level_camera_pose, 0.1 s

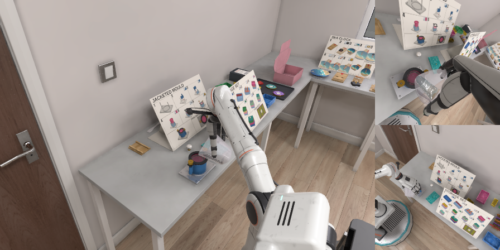R 126 710 897, 5 98 -19, 12 18 98, 116, tips 21 -6 178, 29 138 179, 6 125 179, -17 129 173, -39 131 153. Base. Camera 879, 0 56 83, 100 -1 0
R532677474505598481512518598116t500500500i500500500m500500500r500500500l500500500 B500500500

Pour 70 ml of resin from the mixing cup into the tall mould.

R533677474495599484512516598101t500520503i500492502m500491499
